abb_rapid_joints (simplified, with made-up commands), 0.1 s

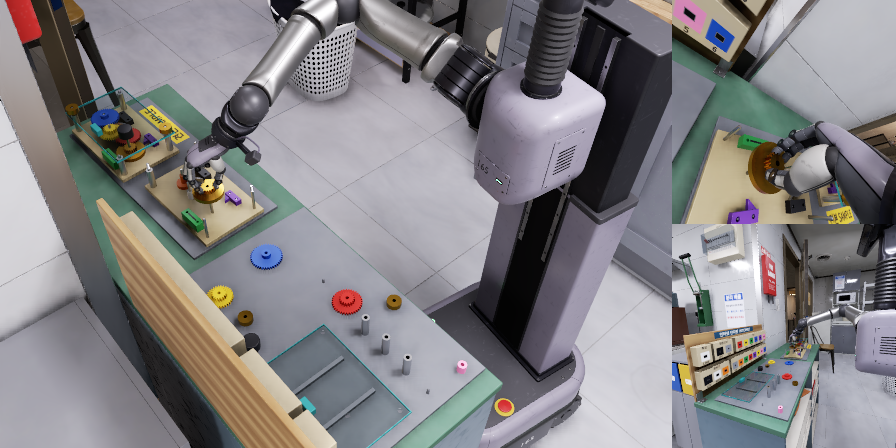R joints 133 62 36 101 -110 -53 68, 552 -323 97, 1 0 -100, 92 -40 1, 15, tips 12 25 104, 20 52 105, 5 54 105, -8 36 47. Torso joints 656. Base. Camera 845 648 1054, -35 -58 -74, -85 52 0
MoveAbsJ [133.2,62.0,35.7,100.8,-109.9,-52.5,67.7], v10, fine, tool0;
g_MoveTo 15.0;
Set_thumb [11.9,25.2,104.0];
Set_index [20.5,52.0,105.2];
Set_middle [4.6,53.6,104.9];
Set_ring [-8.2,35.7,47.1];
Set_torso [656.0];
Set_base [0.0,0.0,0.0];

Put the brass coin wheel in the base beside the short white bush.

MoveAbsJ [130.6,61.6,34.8,100.7,-112.5,-50.1,70.5], v150, fine, tool0;
g_MoveTo 0.2;
Set_thumb [13.7,43.3,97.9];
Set_index [18.4,41.5,101.4];
Set_middle [4.5,45.4,101.5];
Set_ring [-8.2,35.7,47.0];
Set_base [0.0,-0.1,0.0];
